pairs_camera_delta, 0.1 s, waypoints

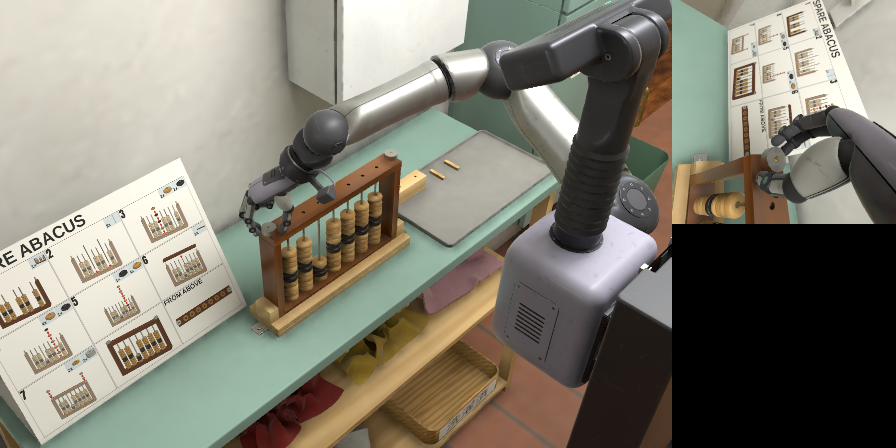R -109 5 1294, 1 74 67, -100 3 -2, 28, tips 12 19 104, 20 60 105, 5 60 106, -8 33 56. Base. Camera 1086, 0 -75 -66

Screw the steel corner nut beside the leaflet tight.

position x=+0 y=-1 z=+1 rotation rx=-0.2 ry=-31.5 rz=-27.9 grip=-1 thumb thumb_x=+0 thumb_y=+0 thumb_z=+0 index index_x=+0 index_y=+0 index_z=+0 middle middle_x=+0 middle_y=+0 middle_z=+0 ring ring_x=+0 ring_y=+0 ring_z=+0 | base forward=+0 left=+0 turn_left=+0.0
